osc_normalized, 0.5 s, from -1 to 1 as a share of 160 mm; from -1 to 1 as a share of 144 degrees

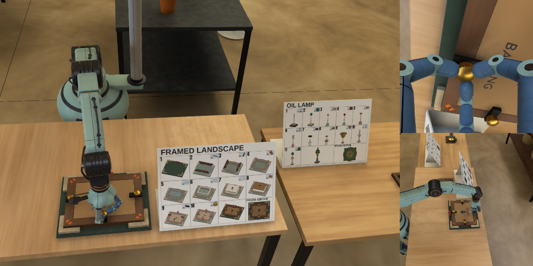R 648 60 56, 0 0 -100, -97 24 0, 19, tips 0 -18 131, 14 9 130, -15 9 130. Base. Camera 1521 153 1221, -72 18 -67, 16 98 8

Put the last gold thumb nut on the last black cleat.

[-0.001, 0.001, -0.060, -0.005, -0.002, 0.001, 0.95, 0.000, 0.000, 0.000, 0.000, 0.000, 0.000, 0.000, 0.000, 0.000, 0.000, 0.000, 0.000]
